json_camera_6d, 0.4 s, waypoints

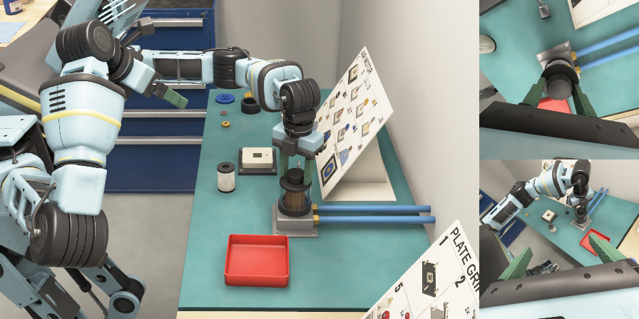R -153 -132 1139, 47 26 85, 73 43 -53, 110. L 134 36 1410, 1 84 54, 81 31 -50, 53. Base. Camera 925, -1 -85 -53
{"right": {"position": [-0.153, -0.132, 1.139], "rotation": [0.501, -0.865, -0.010, 0.729, 0.429, -0.533], "gripper": 0.110}, "left": {"position": [0.134, 0.036, 1.410], "rotation": [0.585, -0.442, 0.680, 0.811, 0.311, -0.496], "gripper": 0.053}, "base": [0.000, 0.000, 0.000]}

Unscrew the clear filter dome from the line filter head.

{"right": {"position": [-0.153, -0.133, 1.139], "rotation": [0.501, -0.865, -0.010, 0.729, 0.429, -0.533], "gripper": 0.110}, "left": {"position": [0.134, 0.036, 1.411], "rotation": [0.960, -0.163, 0.229, 0.281, 0.516, -0.809], "gripper": 0.030}, "base": [0.000, 0.000, 0.000]}
